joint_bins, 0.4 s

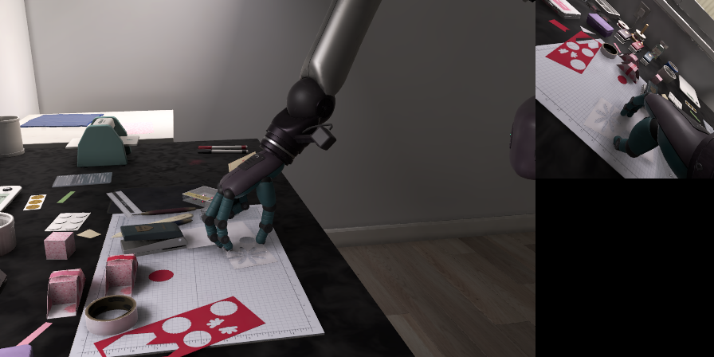R joints -1 57 21 106 -57 -13 12, 492 240 19, -1 4 -100, 55 83 3, 44, tips 15 22 124, 23 78 125, 6 85 125, -10 43 56, -22 42 51. Torso joints 680. Camera 45 820 344, 55 -78 -30, -82 -57 0

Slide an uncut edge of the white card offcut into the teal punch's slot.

127 129 129 126 128 129 129 78 128 128 128 128 128 128 128 128 128 128 128 128 128 128 128 128
